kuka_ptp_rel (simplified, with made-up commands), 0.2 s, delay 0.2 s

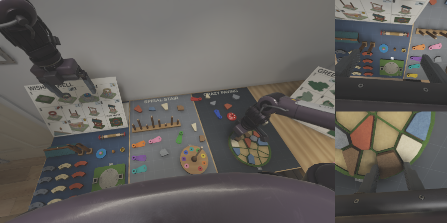R joints 60 80 -93 101 -59 -10 87, 361 -425 37, 0 0 -100, -36 93 0, 44. L joints 136 43 -133 98 -78 30 136, 497 278 346, 0 0 -100, 0 -100 0, 110. Torso joints 807. Base. Head -8 56. Camera 126 -11 704, 55 -8 -83, -14 -99 0

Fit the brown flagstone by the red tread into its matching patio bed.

R: PTP_REL {A1 -0.01, A2 -0.12, A3 0.00, A4 -0.24, A5 0.03, A6 0.07, A7 -0.10}
R: GRIP(58.8)
